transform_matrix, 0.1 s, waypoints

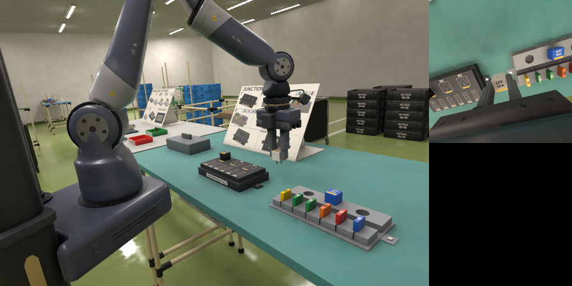R 337 -338 959, 0 -1 -100, -40 -92 1, 26. Base. Camera -303 -529 1173, 83 50 -25, 50 -86 -9
matrix: 0.916 -0.402 0.002 0.337 -0.402 -0.916 -0.007 -0.338 0.005 0.005 -1.000 0.959; gripper: 0.026
base: 0.000 0.000 0.000

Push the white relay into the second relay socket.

matrix: 0.915 -0.403 0.009 0.358 -0.403 -0.915 0.004 -0.288 0.007 -0.007 -1.000 0.959; gripper: 0.000
